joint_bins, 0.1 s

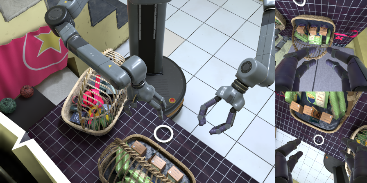R joints 75 38 -75 80 -100 81 -29, 695 -76 1001, 14 17 -98, -33 -92 -21, 124, tips 22 -72 176, 22 71 176, -22 71 176, -22 -72 176. L joints 104 46 -123 71 -31 37 42, 838 156 1099, 45 -58 -68, 70 70 -13, 30, tips 22 25 176, 22 -24 176, -22 -25 176, -22 25 176. Torso joints 702. Camera 1405 -149 2202, -56 3 -83, 7 100 -1

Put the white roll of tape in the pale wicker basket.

127 115 120 122 114 129 155 209 128 128 128 128 128 128 128 128 128 128 128 128 129 129 128 129 128 128 128 50 128 128 128 128 128 128 128 128 128 128 128 128 128
